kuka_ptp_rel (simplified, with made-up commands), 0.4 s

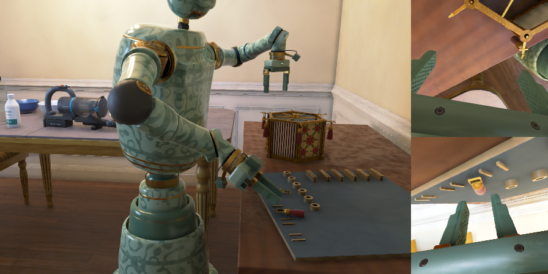R joints 78 70 -113 131 9 -75 -55, 474 -296 57, 83 -2 -55, 2 100 0, 31. L joints 21 86 8 130 149 -135 62, 341 392 241, 1 0 -100, -50 -87 0, 110. Torso joints 275. Base. Camera 607 -1177 435, -34 91 -25, 94 35 1

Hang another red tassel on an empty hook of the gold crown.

R: PTP_REL {A1 -0.30, A2 -3.78, A3 0.98, A4 -8.19, A5 -1.33, A6 6.65, A7 0.27}
L: PTP_REL {A1 -0.12, A2 -0.05, A3 0.17, A4 0.03, A5 0.08, A6 -0.11, A7 0.10}
